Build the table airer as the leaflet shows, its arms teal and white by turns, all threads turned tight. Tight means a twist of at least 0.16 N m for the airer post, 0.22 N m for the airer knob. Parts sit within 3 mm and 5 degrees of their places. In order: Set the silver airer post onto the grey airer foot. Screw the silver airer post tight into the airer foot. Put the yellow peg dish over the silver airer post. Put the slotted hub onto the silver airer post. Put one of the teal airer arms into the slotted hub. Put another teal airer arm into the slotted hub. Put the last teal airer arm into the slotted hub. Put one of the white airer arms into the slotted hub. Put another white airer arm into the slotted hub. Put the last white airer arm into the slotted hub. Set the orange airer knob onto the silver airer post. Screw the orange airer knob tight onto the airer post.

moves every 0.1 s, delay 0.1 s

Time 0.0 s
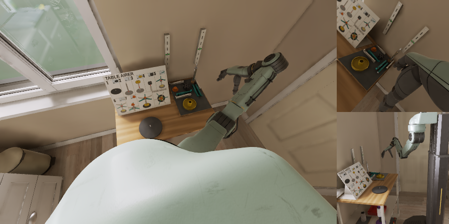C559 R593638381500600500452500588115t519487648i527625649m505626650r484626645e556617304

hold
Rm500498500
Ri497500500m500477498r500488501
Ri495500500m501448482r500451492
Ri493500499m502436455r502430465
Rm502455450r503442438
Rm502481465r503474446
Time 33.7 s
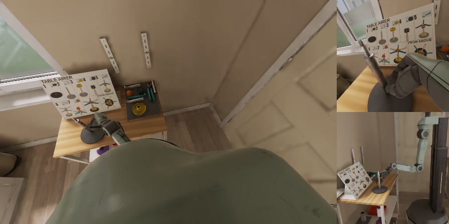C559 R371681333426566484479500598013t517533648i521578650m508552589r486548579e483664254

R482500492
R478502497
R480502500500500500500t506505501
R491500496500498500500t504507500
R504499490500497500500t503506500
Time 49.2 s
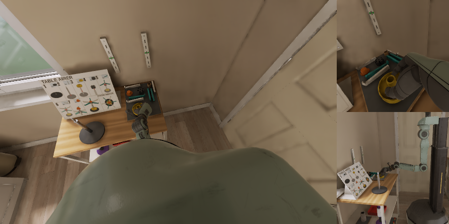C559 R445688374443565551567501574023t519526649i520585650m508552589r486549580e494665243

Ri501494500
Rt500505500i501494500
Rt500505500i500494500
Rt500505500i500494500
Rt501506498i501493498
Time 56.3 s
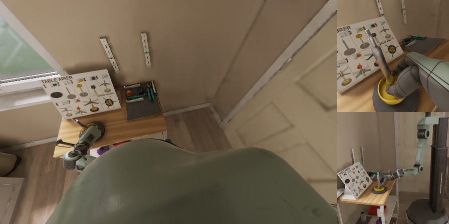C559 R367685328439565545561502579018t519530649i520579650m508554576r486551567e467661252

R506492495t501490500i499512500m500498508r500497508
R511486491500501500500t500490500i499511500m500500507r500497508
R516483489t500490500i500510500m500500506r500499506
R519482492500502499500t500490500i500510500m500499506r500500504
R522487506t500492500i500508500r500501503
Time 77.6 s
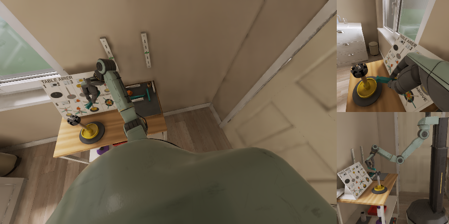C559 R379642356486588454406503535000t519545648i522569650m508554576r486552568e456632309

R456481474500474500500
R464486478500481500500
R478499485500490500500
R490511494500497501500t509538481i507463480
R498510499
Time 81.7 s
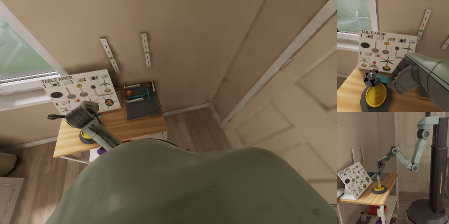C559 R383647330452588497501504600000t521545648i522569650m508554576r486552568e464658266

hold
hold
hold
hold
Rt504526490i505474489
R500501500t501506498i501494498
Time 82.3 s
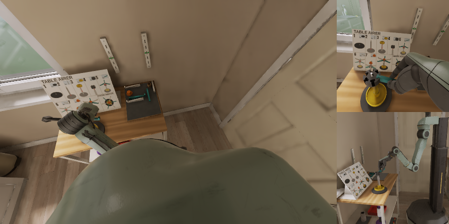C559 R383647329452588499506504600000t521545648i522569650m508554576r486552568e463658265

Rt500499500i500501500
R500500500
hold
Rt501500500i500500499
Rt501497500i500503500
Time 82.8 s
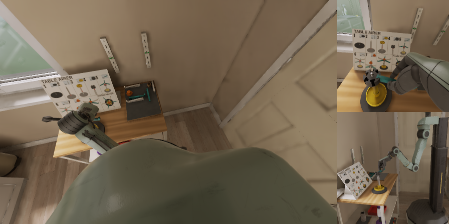C559 R383647329452588499506504600001t520542649i521571650m508554576r486552568e463658265

Rt500493500i499506500m500498504r500498504
Ri499506500m500499504r500497508
Rt499496500i499502500m500499508r500497508
R500497500t500499500r500499506
R500487500i500499500m500500503r500499504
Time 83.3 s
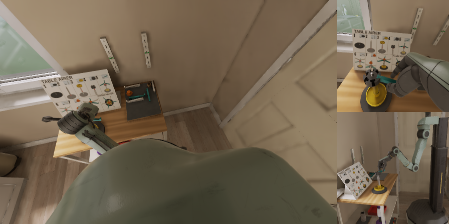C559 R383647329453588499506504600010t520536649i521577650m508553583r486549576e463658265

R500479501m500500503r500500503
R503480504
R507488511t499501500m500500503r500500501
R514503523500499500500m500500503
R521516535500498501500
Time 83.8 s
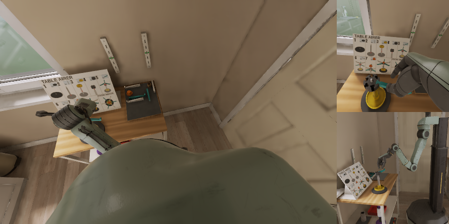C559 R386640333452588499506504600009t520536649i521576650m508552587r486548579e461656270

R527523543500498501500
R530525548501497501500
R531526550501497501500
R531527549500497501500
R531527549501497500500
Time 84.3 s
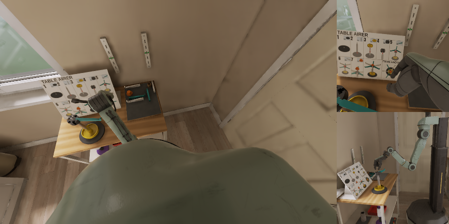C559 R401652357451587496500504600008t519537648i521576650m508552589r486548580e472657276

R531527550501497500500
R531526550501497501500
R531526550501498501500
R531527549501498501500
R530526549501498501500
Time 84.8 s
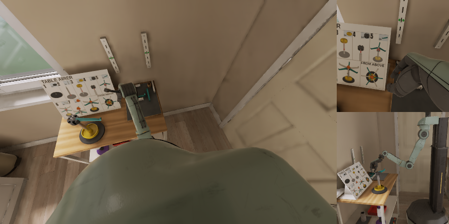C559 R418667385451587493493505600008t519537648i521576650m508552589r486548580e479654287

R529525546501498500500
R525523540
R514522525501500500500
R505518512
R500510504
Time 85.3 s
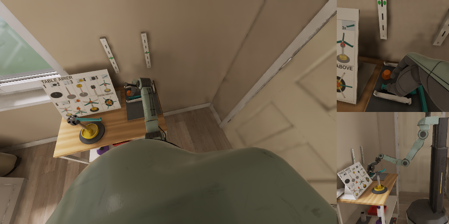C559 R430680404450586491489505599008t519537648i521576650m508552589r486548580e483649297

hold
hold
hold
R499510499
R498521498500499500500
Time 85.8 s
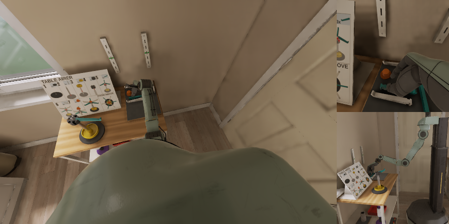C559 R430682405450586492490503599008t519537648i521576650m508552589r486548580e483650297

R496524498
R496521499
R498513499
hold
hold
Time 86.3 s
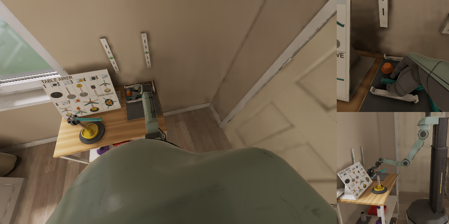C559 R428692404450586491489504599008t519537648i521576650m508552589r486548580e482650295

Rt500501500i500499500
Rt500504500i500495500
hold
Rt500504500i500495500
Rt500504500i500495500
Rt500504500i501495500
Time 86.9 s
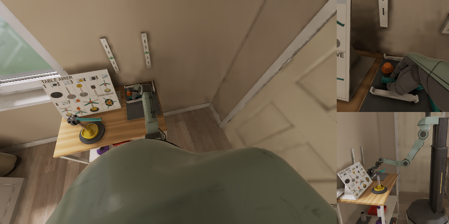C559 R428692404450586491489504599002t519541649i521571650m508552589r486548580e482650295

Rt500501500i500498500
Rt502515495i503485494m500500499r500500498
Rt504529487i506471486m500500496r500500496
Rt505539481i508462479
R500498500i508463480m500500496r500500496
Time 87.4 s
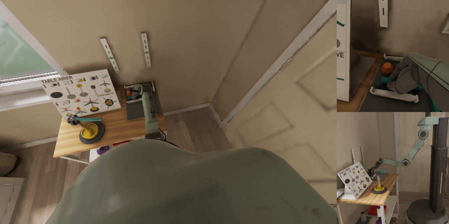C559 R428692404450586491489504599000t520544648i522568650m508553586r486548577e482650295

R500490500m500500496r500500497
R499480499m500500496r500500497
R497476495500498500500m500500496r500501497
R494475487500494500500
R488476475500487500500m500500496r500501497
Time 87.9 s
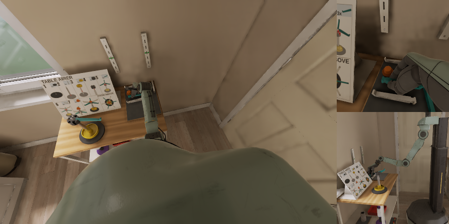C559 R428683402451586491487503599000t519544648i522568650m508553580r486549572e482651295

R482476464500481500500
R478475458500475500500m500501497r500501497
R476474457501471500500
R474474460500469500500
R471474464500468500500t506537482r500501499
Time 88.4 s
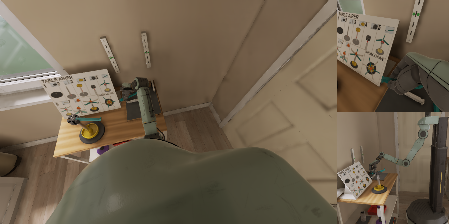C559 R417670381459587473447502585000t519544648i522568650m508554576r486550568e480650296

R467473469500468500500
R463472473500468501500
R457471477500468501500
R453471481500470501500
R453471484500474501500
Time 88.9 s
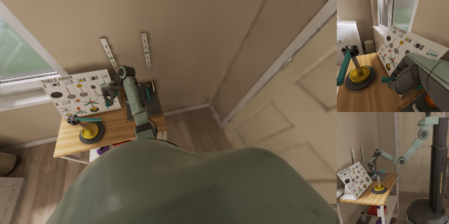C559 R397655365481588456409501540000t519544648i522568650m508554576r486551567e466636309

R457474486500479500500
R466481490500486500500
R477489493500492501500
R489495496
hold
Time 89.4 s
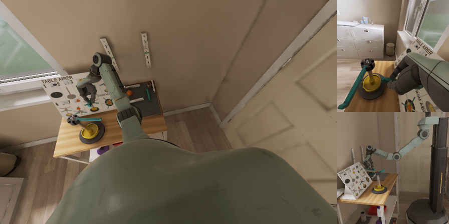C559 R380645359495588452401501511000t519544648i522568650m508554576r486551567e453624316

hold
hold
hold
R500505501e500504501
R500512501e500511501
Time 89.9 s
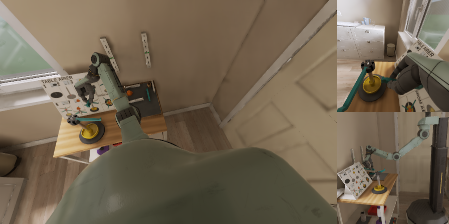C559 R379645359494588452401500512000t519544648i522568650m508554576r486551567e453624316

R500515500e500516501
R500513500e500514500
Re500507500
hold
hold
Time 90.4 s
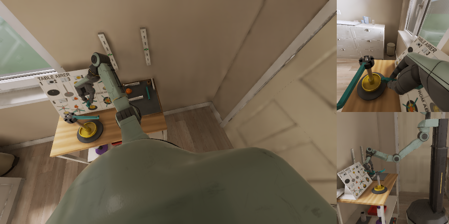C559 R379644359494588452401500512000t519544648i522568650m508554576r486551567e453624316

hold
R500501500
R499500499500499500500
R494494494500496500500
R486487487500493500500
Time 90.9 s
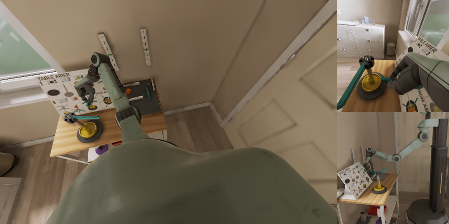C559 R379644358495588452401500511000t519544648i522568650m508554576r486551567e452623316

R478481480500485500500
R472478475500477500500
R472478475501476501500
R475482477500477501500
R477485479500480501500
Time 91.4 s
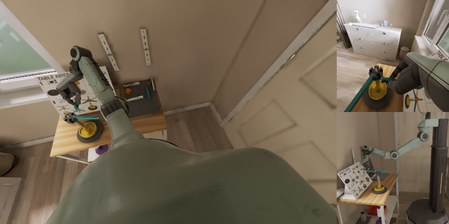C559 R367634347511588454403499476000t519544648i522568650m508554576r486551567e437604319

R480488482500485501500
R484495485500490500500
R490506491
R496512497
R500508500500500501500
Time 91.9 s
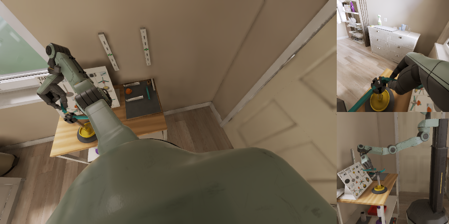C559 R359632339521588457410499456000t519544648i522568650m508554576r486551567e429593318

hold
hold
hold
R501502501500501501500
R502505502500502503500
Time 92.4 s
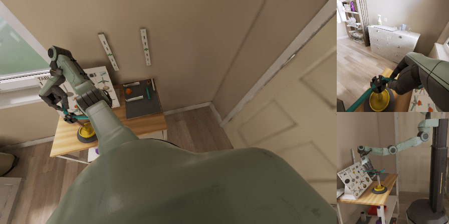C559 R358633339520588457410498456000t519544648i522568650m508554576r486551567e430595317

R502506502499502502500
R500505501
R499505500
R500505500
hold
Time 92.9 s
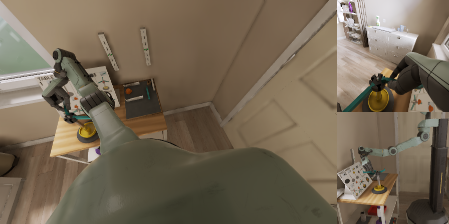C559 R359637340517588456409496458000t519544648i522568650m508554576r486551567e431597317

Rt507537482
R500500500
hold
R500501500
R500508500
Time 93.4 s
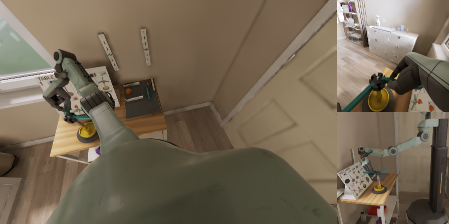C559 R359637340517588456409496458000t520544648i522568650m508554576r486551567e431597317

R500514501500501500500
R502511502500506500500
R505503503501511500500
R507499503501513500500
R508499503500515500500
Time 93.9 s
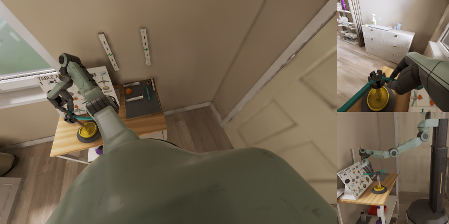C559 R360641341512589455405497468000t520544648i522568650m508554576r486551567e436609315

R508501503499517500500
R509501502499519500500
R511500502500521500500
R512500501500522500500
R513500500500524500500
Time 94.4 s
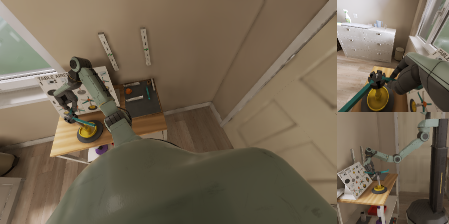C559 R364641342495588454400496504000t520544648i522568650m508554576r486551567e447628307

R513500499500525500500
R513500497500525500500
R513500496500526500500
R512500495500526500500
R512500493500525500500
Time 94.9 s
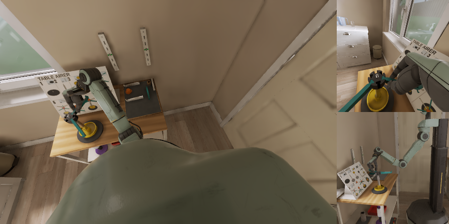C559 R371641341473588462414496551000t520544648i522568650m508554576r486551567e457645293

R511500492500525500500
R510500491500525500500
R509500490500526499500
R508500489500526499500
R507501489500525500500
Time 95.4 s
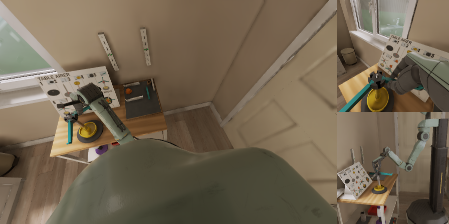C559 R376641337458588480450496586000t520544648i522568650m508554576r486551567e461654278

R506501488500525500500
R504500487500526499500
R503500487499526499500
R501500489500522499500
R500501491500517499500
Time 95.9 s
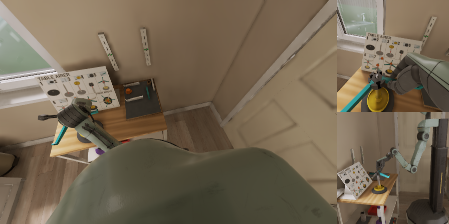C559 R378641331452588502496496600000t520544648i522568650m508554576r486551567e459656266

R500501495500510499500
hold
R500500500
hold
Rt505529488i505471487
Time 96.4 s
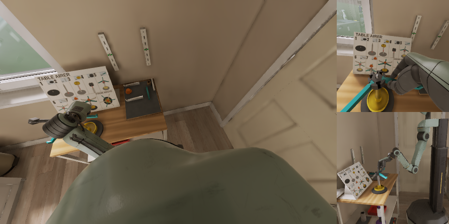C559 R378641329454588508509496600000t520544648i522568650m508554576r486551567e458656265

Rt502510497i502490497
Rt500499500i499500500
Ri499500500
Rt500500499i499500499
Rt500500499i500500499
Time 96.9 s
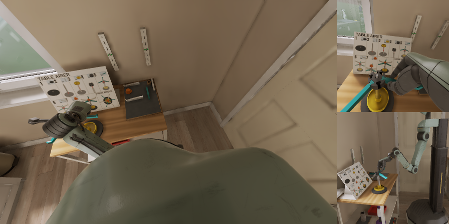C559 R378641329454588508509496600001t519542648i521570650m508554576r486551567e458656265

Rt501498499i500502499
R500500500t500495500i499506499m500499503r500499504
Rt500494501i499507500m500497505r500499506
Rt500497501i499504501m500499508r500499506
R500498500r500499507
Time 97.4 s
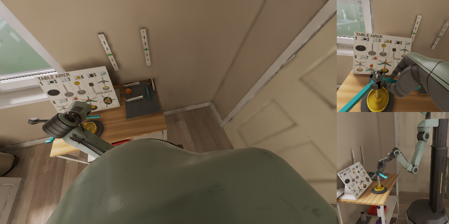C559 R378641329454588508509496600009t519536648i521577650m508551581r486550573e458656265

R500489500m500500504r500499506
R501480501i500499500m499500503r500499505
R503479503500501500500
R507484507499503500500m500500503
R515496517499505500500m500500503
